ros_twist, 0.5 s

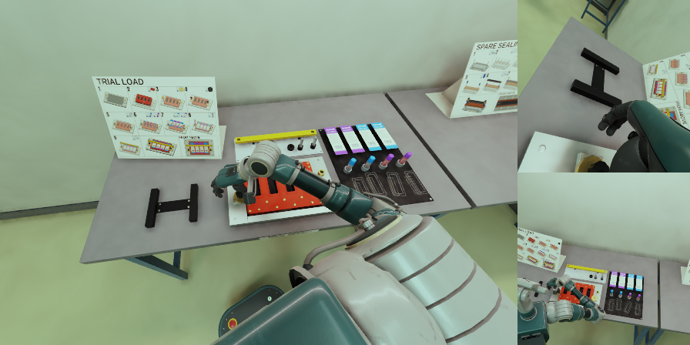R 431 -117 942, 0 0 -100, 64 76 0, 67, tips 13 0 124, 24 82 125, 7 83 125, -10 40 66, -21 39 59. Base. Head -30 56. Camera 113 -40 1540, 48 -28 -83, -50 -87 0

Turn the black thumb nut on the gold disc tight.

twist: {linear: {x: 0.032, y: 0.017, z: -0.001}, angular: {x: 0.00, y: 0.00, z: 0.12}}
gripper: {position: 0.054}
thumb: {thumb_x: 0.001, thumb_y: 0.022, thumb_z: 0.001}
index: {index_x: 0.000, index_y: 0.000, index_z: 0.000}
middle: {middle_x: 0.000, middle_y: 0.000, middle_z: 0.000}
ring: {ring_x: 0.000, ring_y: 0.000, ring_z: 0.000}
little: {little_x: 0.000, little_y: 0.000, little_z: 0.000}
cmd_vel: {linear: {x: 0.000, y: 0.001}, angular: {z: 0.002}}
head: {pan: 0.00, tilt: 0.00}
